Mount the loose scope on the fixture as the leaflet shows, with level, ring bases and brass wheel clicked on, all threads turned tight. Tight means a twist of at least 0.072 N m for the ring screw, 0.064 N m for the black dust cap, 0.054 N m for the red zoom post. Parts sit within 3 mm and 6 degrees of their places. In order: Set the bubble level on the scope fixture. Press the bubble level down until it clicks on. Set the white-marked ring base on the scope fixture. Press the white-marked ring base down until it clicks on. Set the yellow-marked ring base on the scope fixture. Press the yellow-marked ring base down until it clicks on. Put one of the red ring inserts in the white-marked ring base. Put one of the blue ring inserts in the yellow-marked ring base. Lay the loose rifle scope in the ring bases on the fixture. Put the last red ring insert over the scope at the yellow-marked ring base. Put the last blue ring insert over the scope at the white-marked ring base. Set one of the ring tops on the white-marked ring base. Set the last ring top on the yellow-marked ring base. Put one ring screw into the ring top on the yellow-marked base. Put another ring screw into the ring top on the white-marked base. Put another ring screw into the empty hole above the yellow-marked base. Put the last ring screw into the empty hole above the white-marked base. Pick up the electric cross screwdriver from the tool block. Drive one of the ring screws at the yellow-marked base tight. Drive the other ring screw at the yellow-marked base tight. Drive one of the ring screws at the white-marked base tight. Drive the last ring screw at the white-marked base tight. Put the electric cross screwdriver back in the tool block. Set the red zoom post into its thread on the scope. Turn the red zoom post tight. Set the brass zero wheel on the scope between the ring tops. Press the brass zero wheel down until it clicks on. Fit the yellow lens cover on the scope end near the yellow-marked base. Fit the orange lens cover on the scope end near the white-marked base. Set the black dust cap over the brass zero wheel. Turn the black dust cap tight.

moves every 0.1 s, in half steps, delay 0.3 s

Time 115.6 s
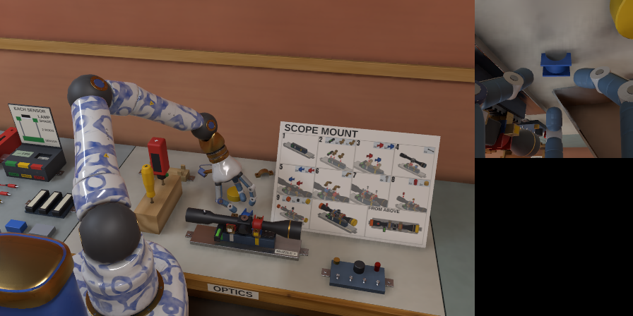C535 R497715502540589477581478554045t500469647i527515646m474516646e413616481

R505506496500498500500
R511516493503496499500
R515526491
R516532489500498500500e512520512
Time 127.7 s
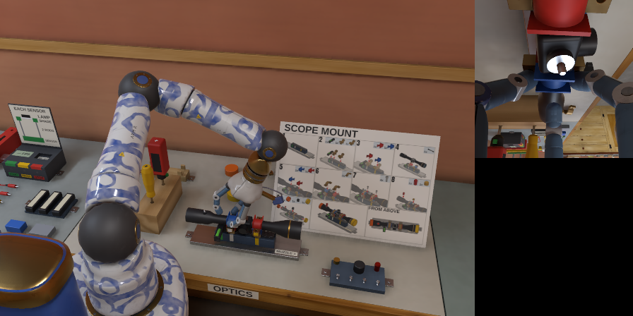C535 R487704477457590506440476424035t500473646i522514646m479512646e441616484

Rm499501500e509470485
Re526436465
Re536422452
R500498500e541426448
Re541434445
Re542442443
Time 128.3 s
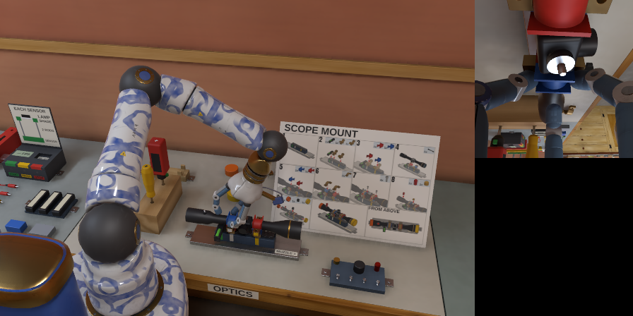C535 R487705477457590506440476424036t500474646i523513646m477513646e443610480

Re542448443
R503496499e543456444
R500488500t500494500i505503500m495503500e544450436
R501472498501498498500t500488500i510506500m490506500e517460449
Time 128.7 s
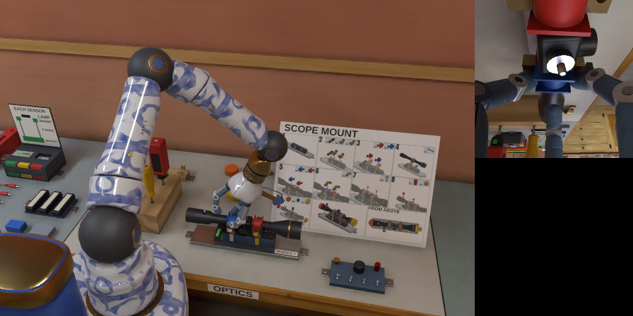C535 R487705477456590506440476424036t500474646i523513646m477513646e452596469

R490450496499488497500t500484500i514509500m486508500e483466466
R479420496498472496500t500487500i512507500m488507500e458456461
R461408490496454495500e445450452
R436418489495442492500t500497500
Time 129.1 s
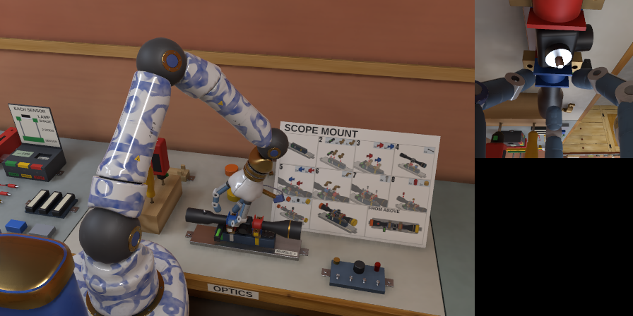C535 R487702476457590506441476423046t500468646i527515646m473516646e459588459

R425442492495440492500
R431468493496446495500
R435486495498444496500
R427492500500436493500
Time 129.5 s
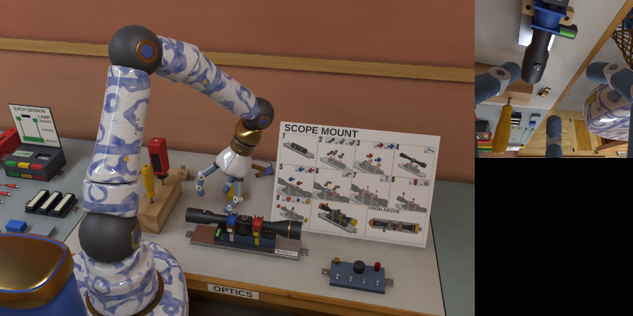C535 R479685474461592492464477409072t500456646i538522646m462522646e448577448

R418492504501424491500
R417492506501418491500
R422492509504414490500
R428492510505414491500
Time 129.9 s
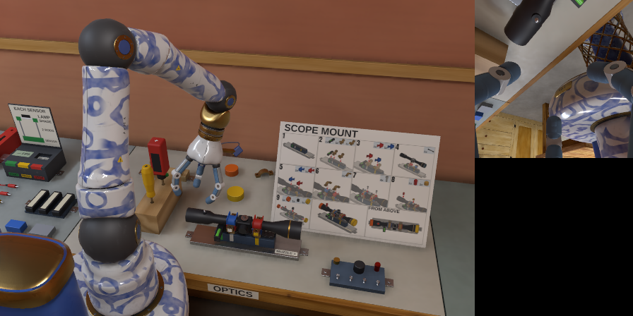C535 R467681473471593478498477403072t500456646i538522646m462522646e439572440

R433492510507414493500
R437492511508414495500
R440492510509414496500
R444494508511414497500
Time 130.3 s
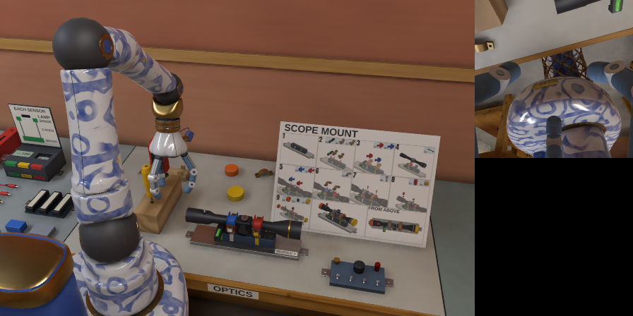C535 R449679475498595469559476423073t500456646i538522646m461522646e432569433

R446498507510414499500
R449500506512414500500
R451502508511414502500
R454504507511414505500
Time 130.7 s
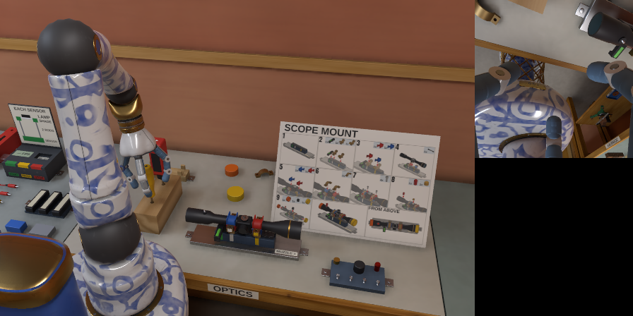C535 R439678477516596479591477465073t500456646i538522646m461522646e430567425

R457508509510416506500
R460510508509416508500
R463514508506416509500
R463516508506416509500
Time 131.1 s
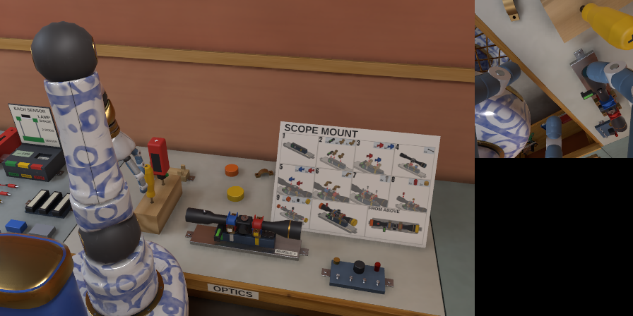C535 R428678479523597500594478525073t500456646i538522646m461522646e431566417

R466522505505416510500
R472530504503412511500
R480534502502414513500
R486536501500418512500
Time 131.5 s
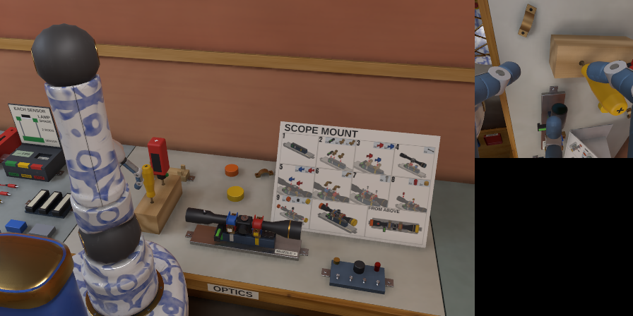C535 R418681482510598519557479579073t500456646i538522646m461522646e433566413

R494536499500420512500
R498540496498418511500
R499542497496416510500
R499544497495414509500
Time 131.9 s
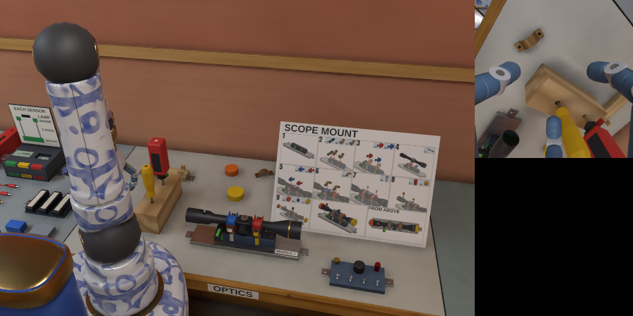C535 R413688482490598520503481598073t500456646i538522646m461522646e432566417

R500548496494412510500
R500550493492412509500
R500552493491412506500
R497554493491416504500
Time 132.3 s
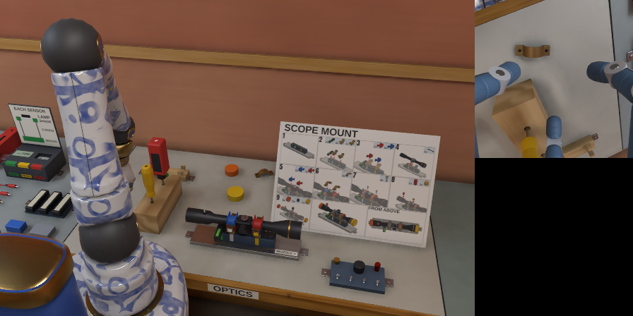C535 R412697481475597505448482583073t500456646i538522646m461522646e430569432

R497554493492424502500
R499542495495446501500
R500528496496466500500
hold
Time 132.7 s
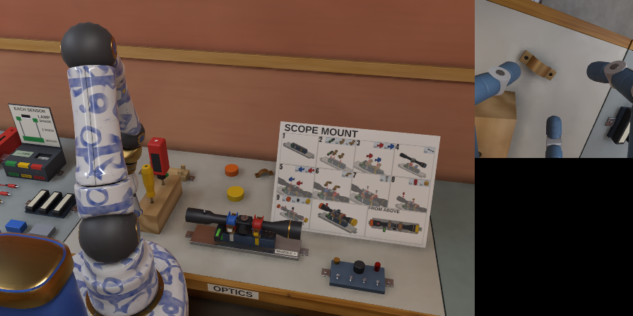C535 R412707479473595484412482544073t500456646i538522646m461522646e429578450

R500504500500496500500
hold
hold
R495508497501502498500
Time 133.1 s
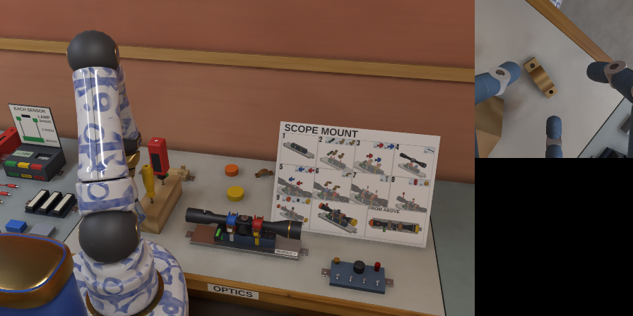C535 R412715478480594471402483511073t500456646i538522646m461522646e428584458

R493518493
R490530489
R490538489502502501500
R491534492
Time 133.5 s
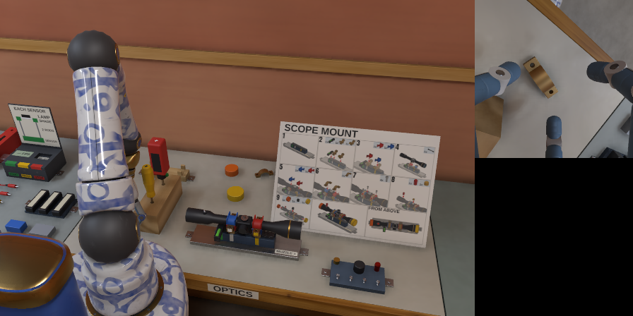C535 R412715477481594472402483511073t500456646i538522646m461522646e427584459

R495524492
R498512496
hold
hold
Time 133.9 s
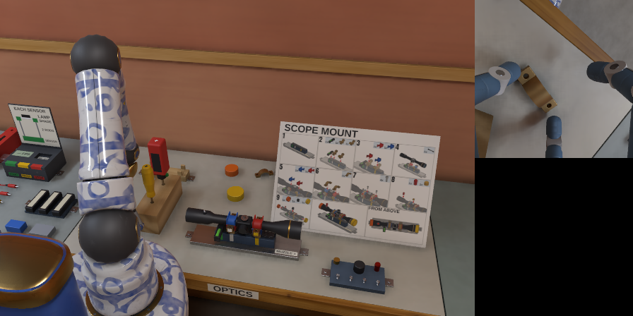C535 R410722475480594472402483512073t500456646i538522646m461522646e427588463

R500500500t500502500i498499500m502499500
Rt500508500i493496500m507496500
Rt500512500i490494500m510494500
Rt500501500i498499500m502499500
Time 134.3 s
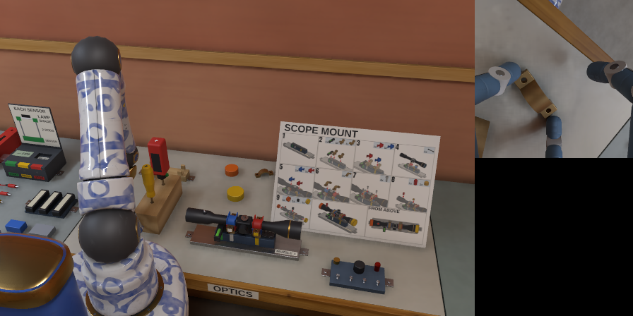C535 R409724475481594473402483512072t500456646i538522646m461522646e427588464

Rt500502499i497498499m505495499
Rt500502499i498499499m505494498
Rt500507499i494497498m507493498
Rm507494499
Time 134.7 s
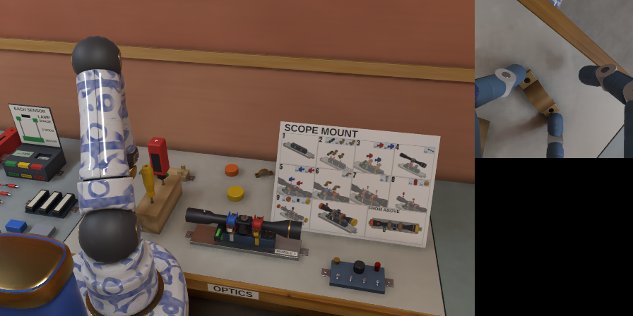C535 R409724475480594473402483512062t500460647i532518647m465522647e427588464

Rt500507499i496498499
Rt500507499i497498500m507494499
Rt500507499i497498500m508493498
Rt500505499i497498499
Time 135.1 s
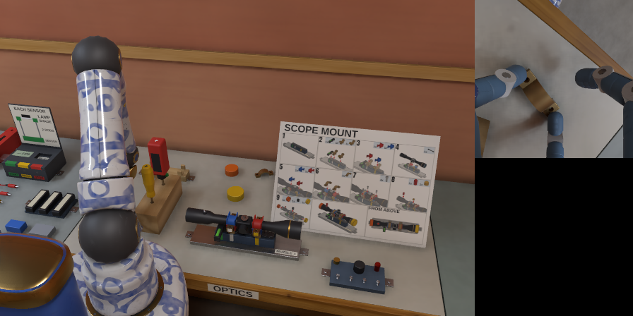C535 R409724475480594473402483512055t500462646i527516645m469520646e427588464

R500500500
R500486500
R501468498500502500500
R499436497500508500500
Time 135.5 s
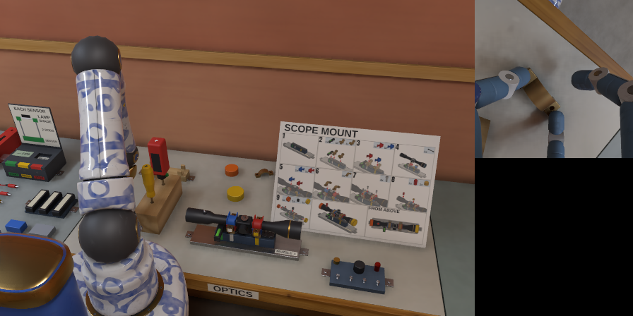C535 R409723475480594473402483512049t500465646i524514644m470521646e427588464

R499406497500516500500
R501386498500524500500
R508378498499532502500
R532384498497536501500
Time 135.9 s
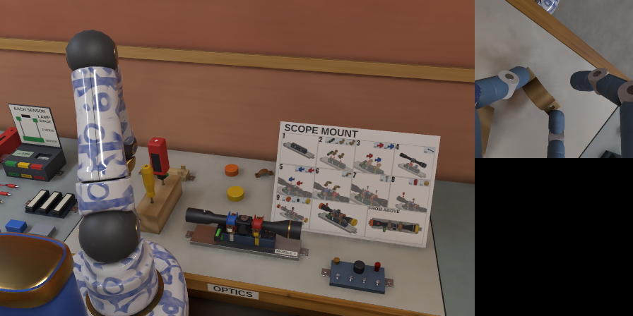C535 R409716475480594473403483515049t500465646i523513644m471520646e427583458

R561400500498540499500
R593434501500542500500
R617468501499544502500
R628490501497546501500
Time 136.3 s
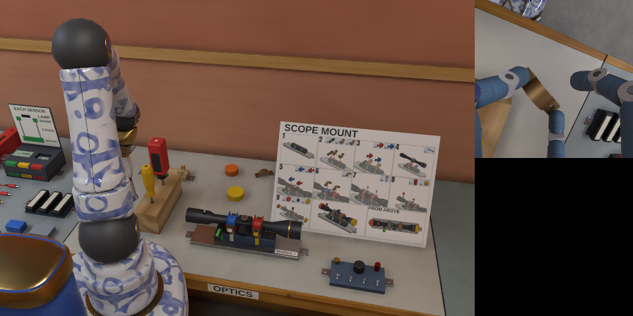C535 R413690475474594480409483539049t500465646i523513644m471520646e431571436

R632498503498546499500
R631500500499546497500
R631502500499544497500
R630502502501544498500
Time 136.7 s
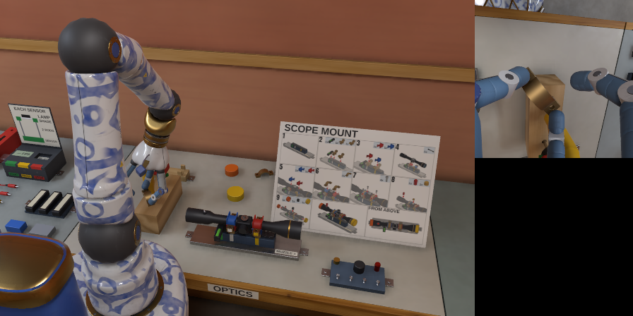C535 R437683475468594489427482566049t500465646i523513644m471520646e438568426

R631502500500542500500e532514536
R628502501499538497500
R618510502499532497500
R584538500499526497500
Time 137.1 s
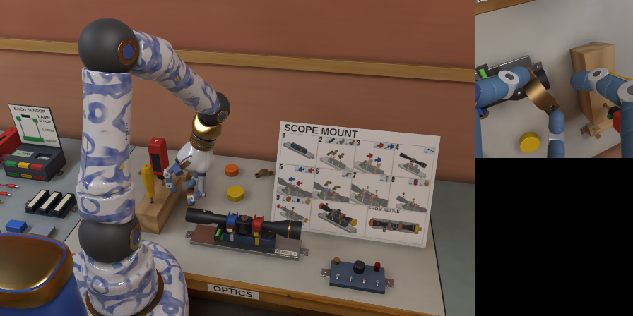C535 R464683476466594501452482586049t500465646i523513644m471520646e444569430

R547562500501520498500
R518560502501514498500
R506544501
R500522500
